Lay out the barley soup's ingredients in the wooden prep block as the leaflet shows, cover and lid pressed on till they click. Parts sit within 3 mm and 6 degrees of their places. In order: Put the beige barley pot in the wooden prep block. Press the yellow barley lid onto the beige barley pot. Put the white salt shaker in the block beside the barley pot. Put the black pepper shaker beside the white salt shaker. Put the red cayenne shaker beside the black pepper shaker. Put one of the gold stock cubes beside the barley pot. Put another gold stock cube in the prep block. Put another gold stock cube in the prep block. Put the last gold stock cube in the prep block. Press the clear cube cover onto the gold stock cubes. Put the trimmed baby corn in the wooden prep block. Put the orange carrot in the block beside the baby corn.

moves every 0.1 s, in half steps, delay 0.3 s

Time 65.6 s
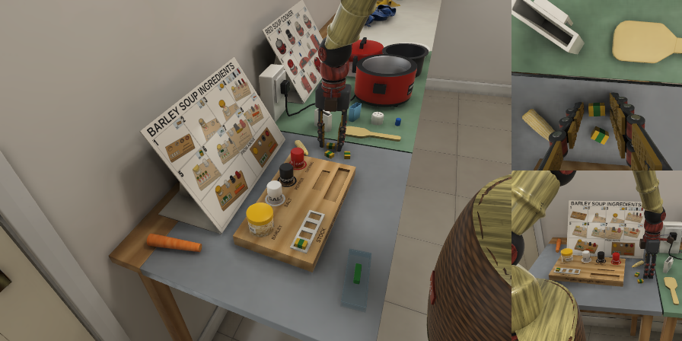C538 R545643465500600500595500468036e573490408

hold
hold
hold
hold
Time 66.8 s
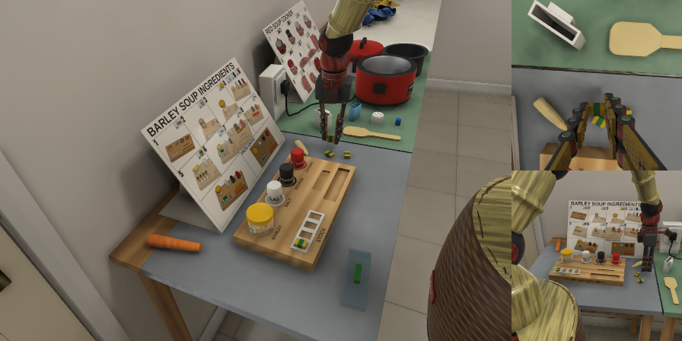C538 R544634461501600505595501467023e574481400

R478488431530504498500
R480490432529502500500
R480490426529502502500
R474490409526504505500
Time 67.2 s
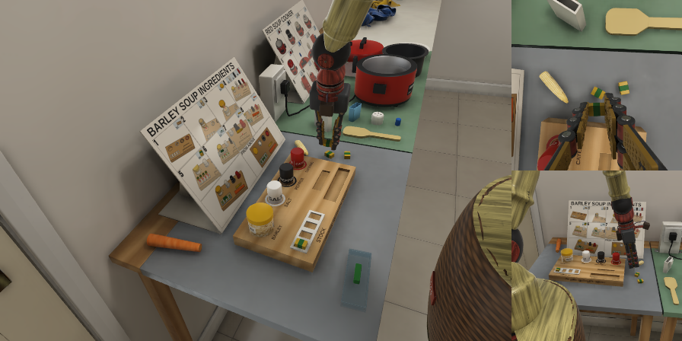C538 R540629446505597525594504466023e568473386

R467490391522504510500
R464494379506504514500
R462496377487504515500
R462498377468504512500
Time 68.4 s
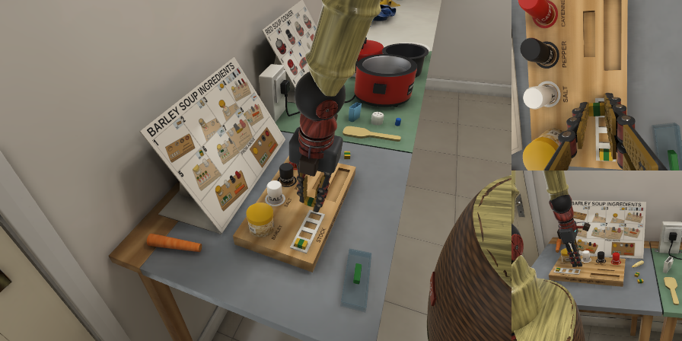C538 R520627386498599515590508457023e557462356

R499522489
R500510500
R501500502
hold
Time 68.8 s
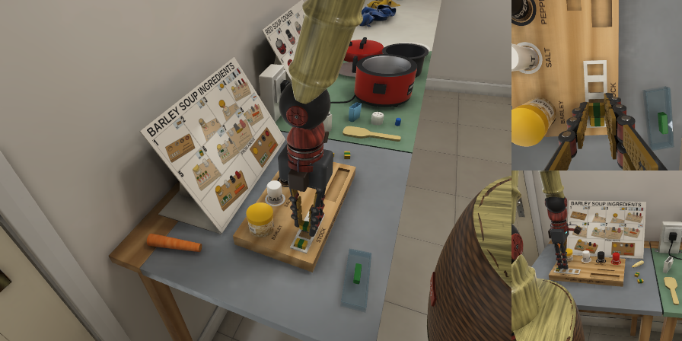C538 R516631372501600501589500455023e551465355

hold
R501498502
R503500503500502500500
R503502503
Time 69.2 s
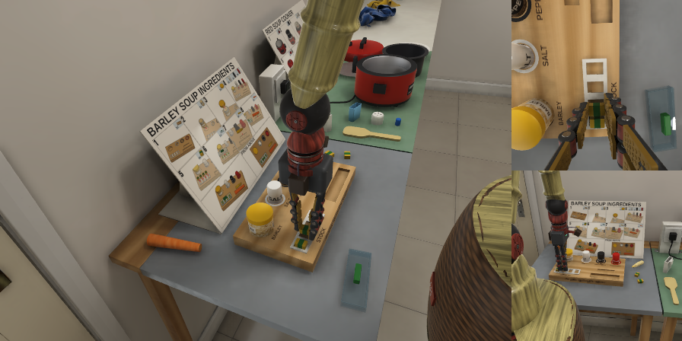C538 R516632372500600500589500455023e550466355

R501504502
R502506501
R502506501
R502506501
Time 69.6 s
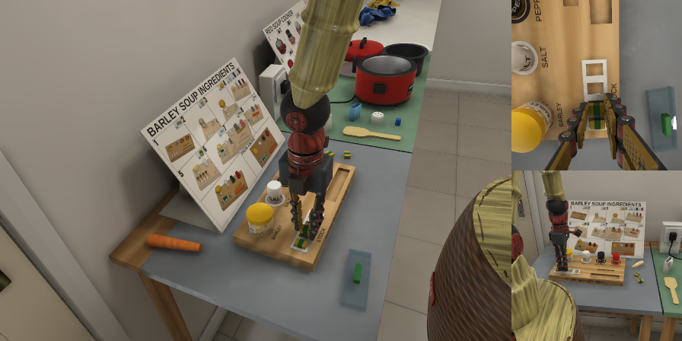C538 R516633372500600500589500454023e550466356

R502506501
R502508499
R502498501
hold
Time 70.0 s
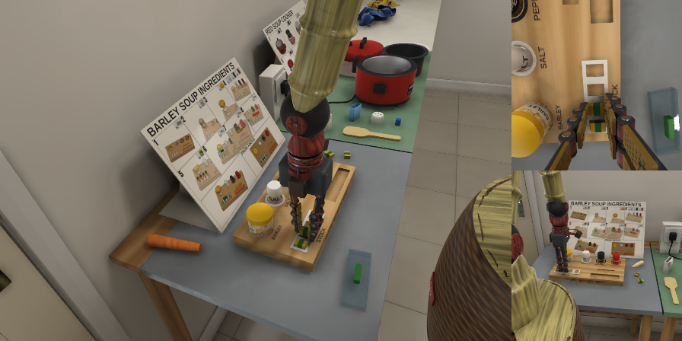C538 R516635373500600500589500454023e548468357

hold
hold
hold
hold
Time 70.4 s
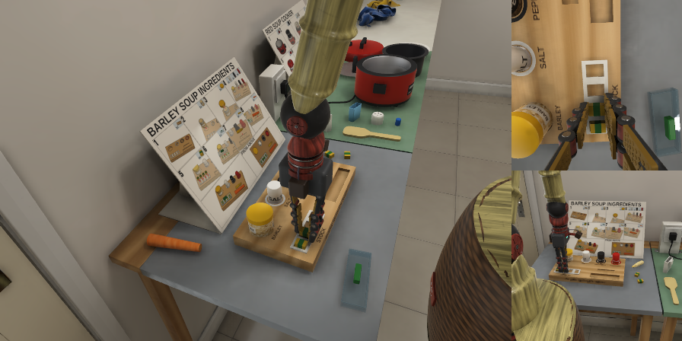C538 R516635373500600500589500454023e548468357

R502496499
hold
R502492499
R501492498
hold
R501500498
R502504499
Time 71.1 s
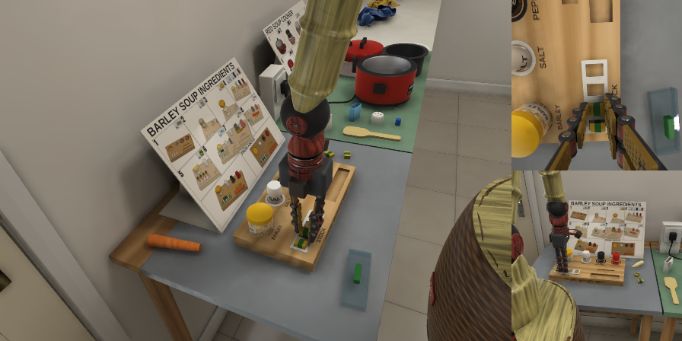C538 R516634372500600500589500454023e548467356

R502506499
R502506501
R502506501
R502496501
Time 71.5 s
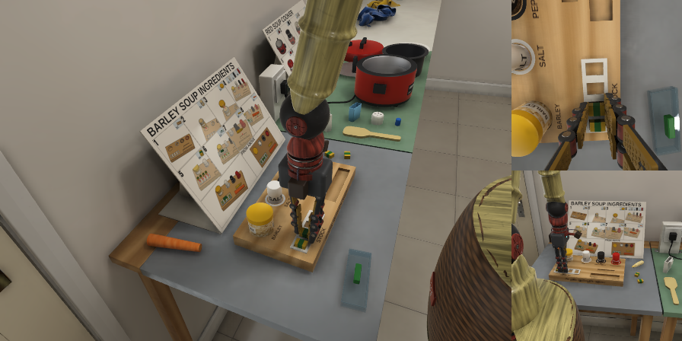C538 R516635372500600500589500454023e548468356

hold
hold
hold
hold
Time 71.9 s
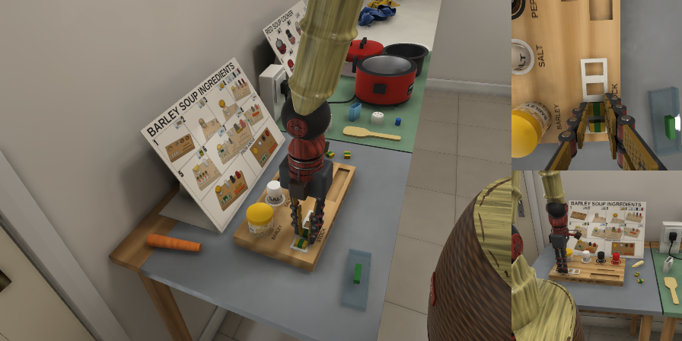C538 R516635372500600500589500454023e548468356

hold
R502498501500500500510
R502498501500500500509
hold
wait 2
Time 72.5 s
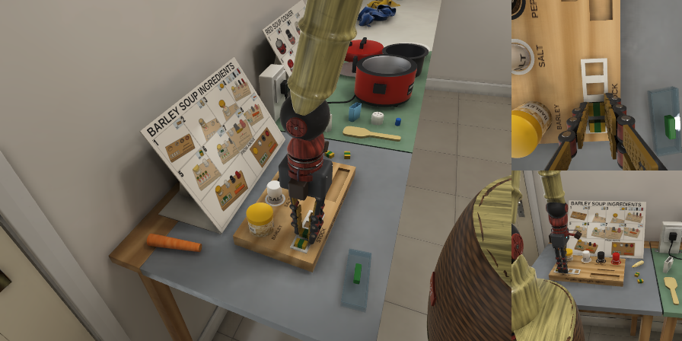C538 R516635372500600500589500454023e548468356

hold
R503492505
R506474514503502503500
R512464530510504503500
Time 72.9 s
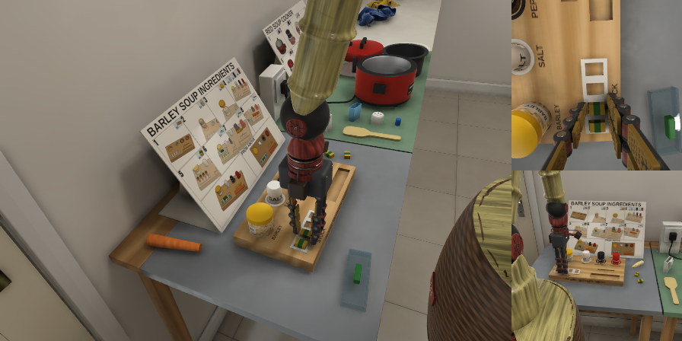C538 R516635372500600500589500454032e548468356

R518470547517504505500
R521482558522506504500
R520488562524508505505
R519488564528508504500
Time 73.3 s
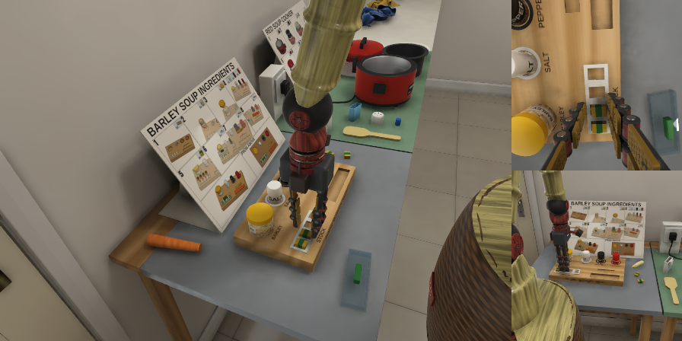C538 R517632375499600503588503453032e551465356

R521490564530508504500
R521492566532510505500
R524492569532510503500
R529492587533512501500
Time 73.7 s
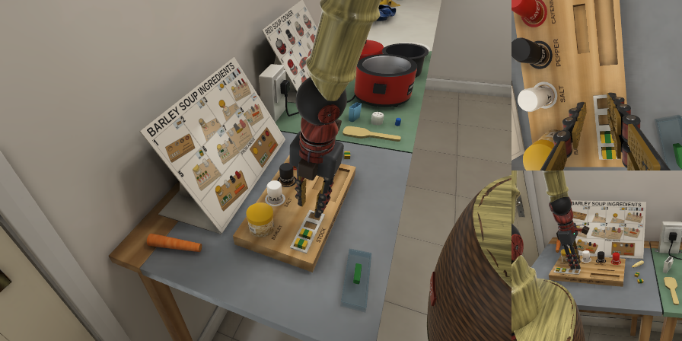C538 R521629387496598519586513450032e557464356

R536494608532518499500
R541496620515520498500
R541498620497520497500
R536498602482516499500e509504577
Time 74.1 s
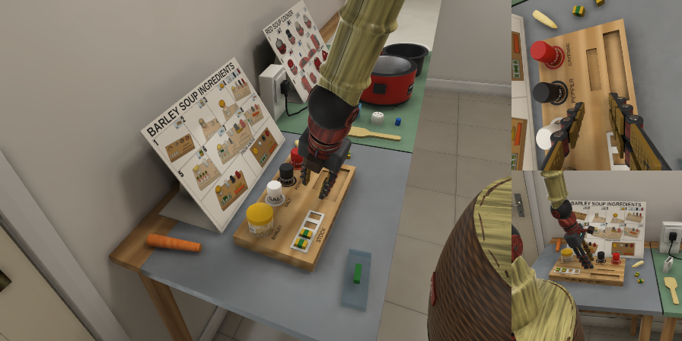C538 R526628402496592540582525448037e564469354

R530502577475512501500
R526498562472510502500
R525498559472510502500
R520502560472510502500
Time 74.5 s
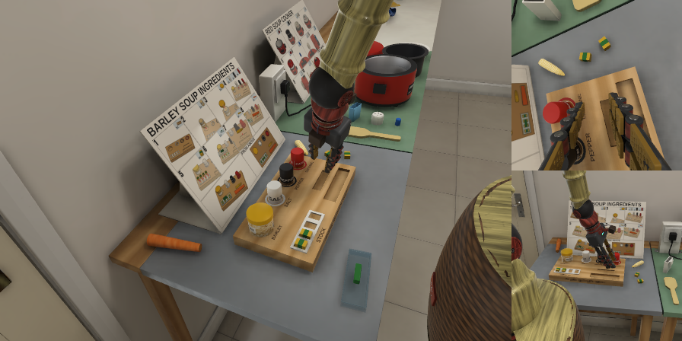C538 R533628426503592540575524438037e567472367

R520502560472508504500
R520502560471508506500
R520502555476506506500
R518506553480506505500
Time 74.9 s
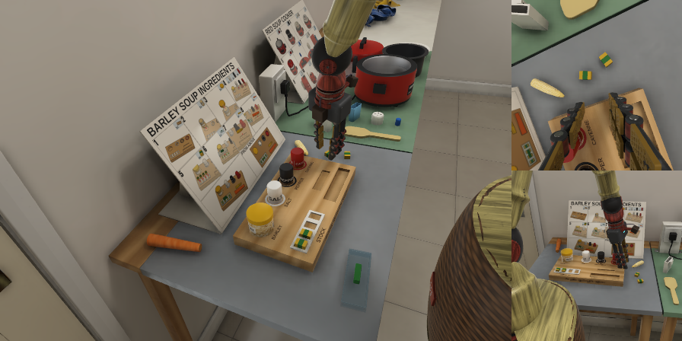C538 R538629439504598520569512429037e568471383

R512506537489504503500
hold
hold
hold
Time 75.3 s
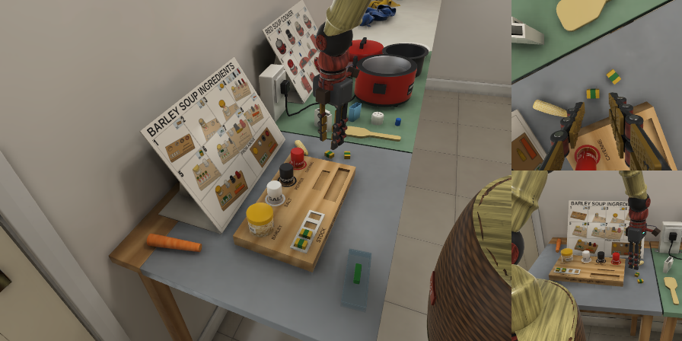C538 R542630452501600502566501425037e573477396

hold
hold
hold
R501496496
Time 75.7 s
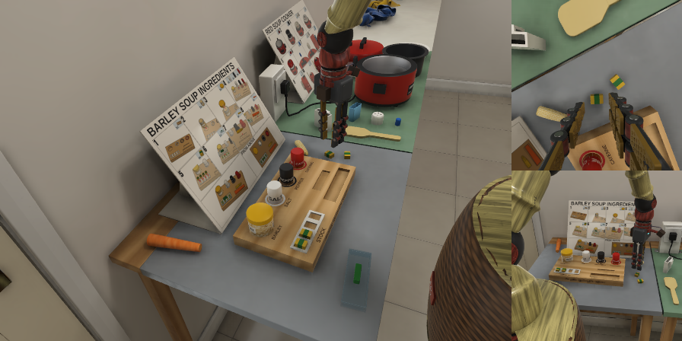C538 R543631454500600500565500424037e574479397

hold
hold
hold
R501512498
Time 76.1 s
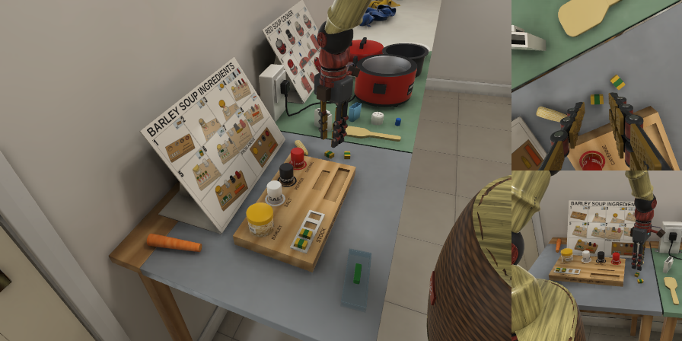C538 R543631454500600500565500424037e574479397

R501530498
R501544498
R501546498
R501536498
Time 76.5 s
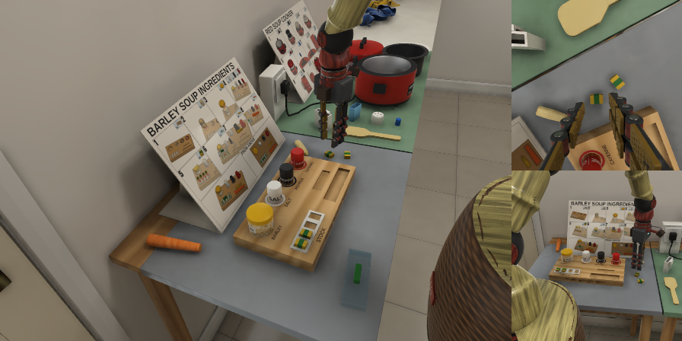C538 R543631454500600500565500424037e574479398

R501526496499500502476
hold
R503502497
hold
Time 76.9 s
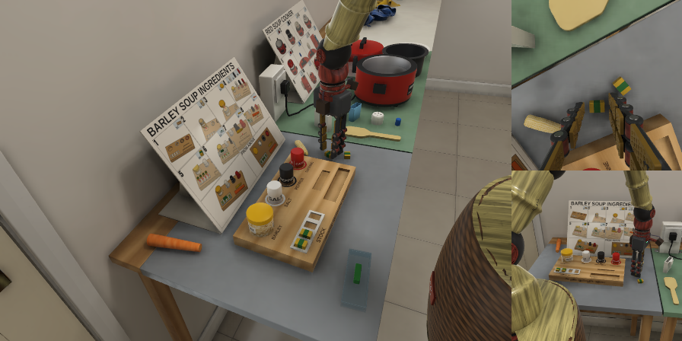C538 R543641454500600500565499424037e571485402

hold
R501496498
hold
hold
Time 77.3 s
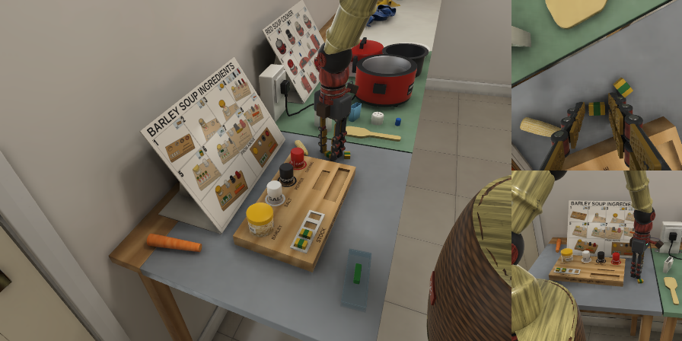C538 R543643454500600499565500424034e571487403

hold
hold
R501492498
R501476498
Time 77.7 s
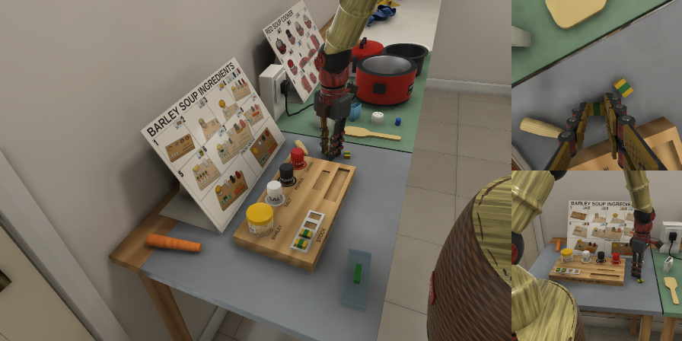C538 R543643454500600499565500424024e571487403

R499456496502500499500
R497434480511498497500
R491424464518494495500
R488438449527492493500
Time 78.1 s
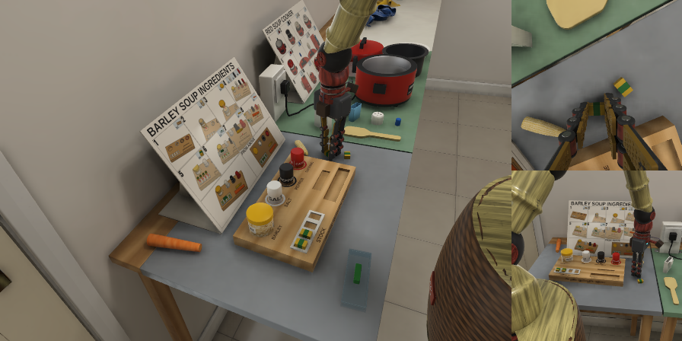C538 R543641454500600499565500424023e571486402

R485462442529492492500
R482480439531490492500
R480482440531490494500
R480486438528490497500
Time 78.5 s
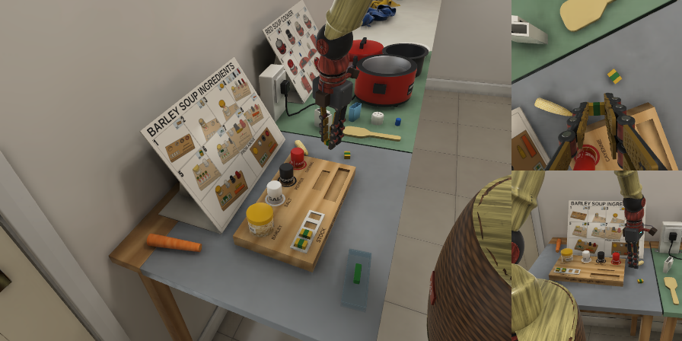C538 R541628448502599512568507427023e572473390

R480488438527490499500
R483490437526490497500
R476492423521488500500
R470496400512484501500
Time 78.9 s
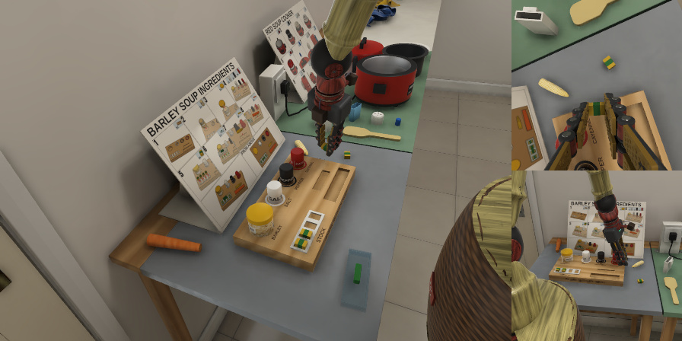C538 R537625435505594533573519434023e568469375

R464500384493480502500
R464504378470480502500
R469506396460484501500e483474495
R477508421461488499500
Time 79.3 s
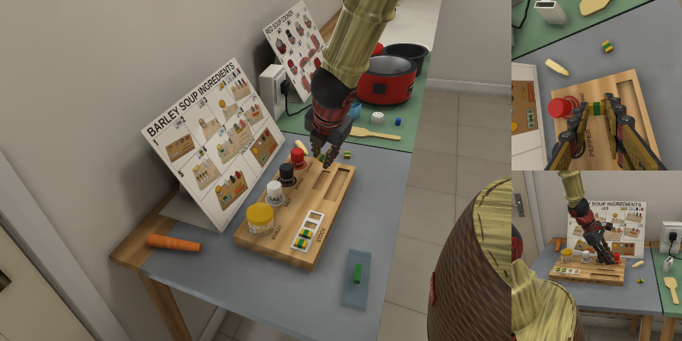C538 R531624419502588547579528445023e567470359

R482506439465490498500
R485506444468492497500
R482510439470492496500
R480514426470492496500
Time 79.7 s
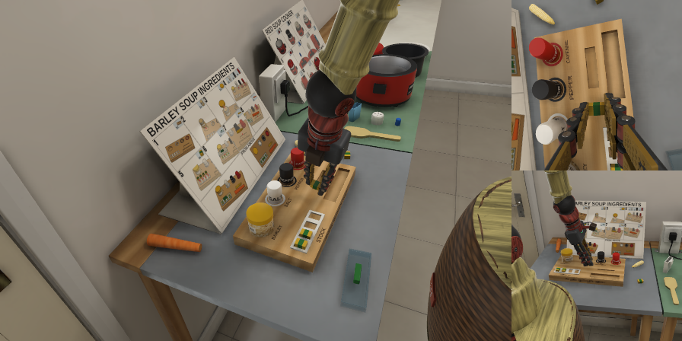C538 R525626397497596528585517450023e565465355

R482518431474492497500
R489524457484496499500
R496522486
R500514500
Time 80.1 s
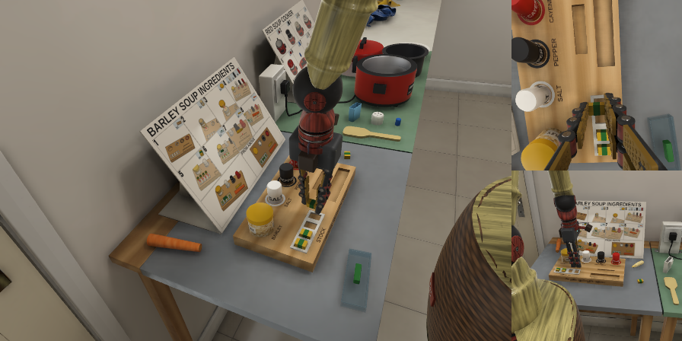C538 R521628384500600508588504453023e557463358

hold
hold
hold
hold
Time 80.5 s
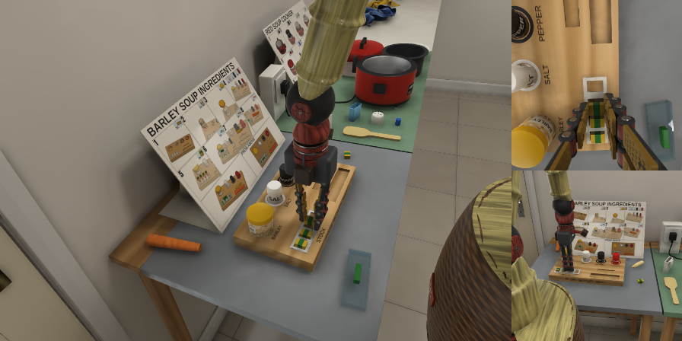C538 R519632378500600500589500454023e553466359

R502498501
R501502502
R502506501
R502508501
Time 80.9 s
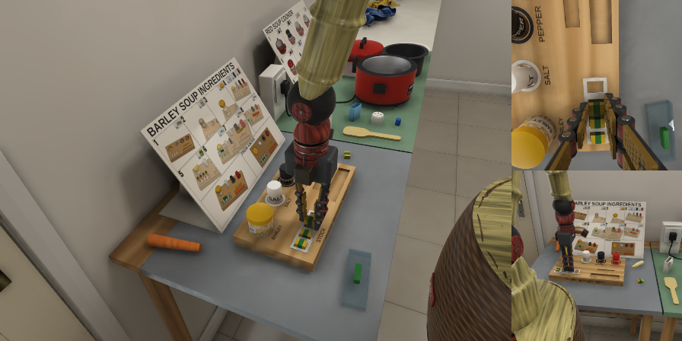C538 R519632379500600500589500454023e553466359

R502508499
R502508501
R502508499
R502506499
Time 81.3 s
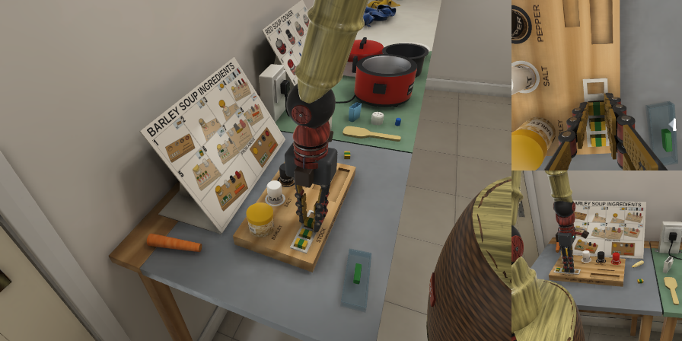C538 R519634379500600500589500454023e552467360

R502498501
hold
R502498499
hold
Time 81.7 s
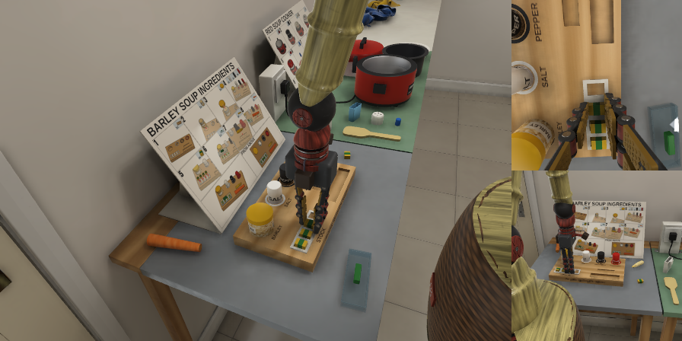C538 R519636379500600500589501454023e551469360

hold
hold
R502498499498500499510
R502498499498500499509
hold
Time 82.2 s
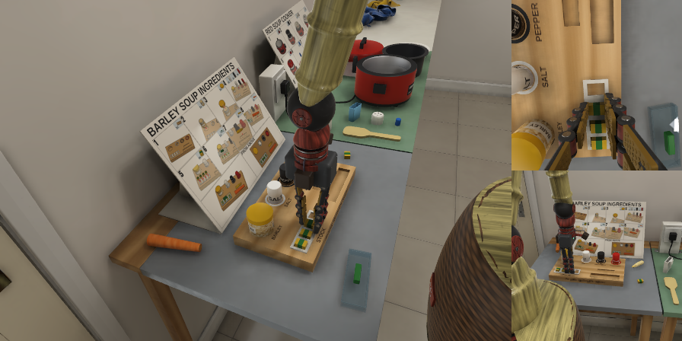C538 R519636379500600500589500454023e551469360

hold
hold
R502498501
R501496502
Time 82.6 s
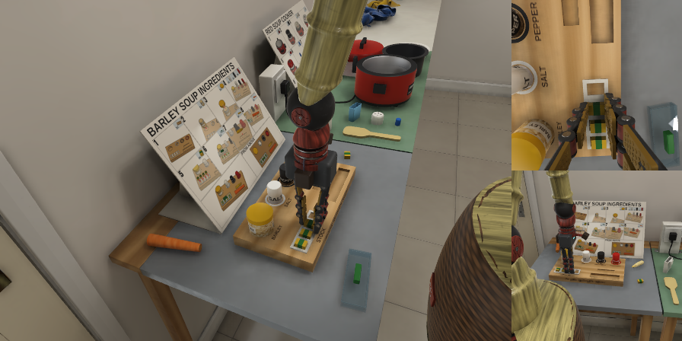C538 R519635379500600500589500454023e551469361

R507482512504504501500
R514464525510510503500
R522464540517516505500
R528476549524522505500
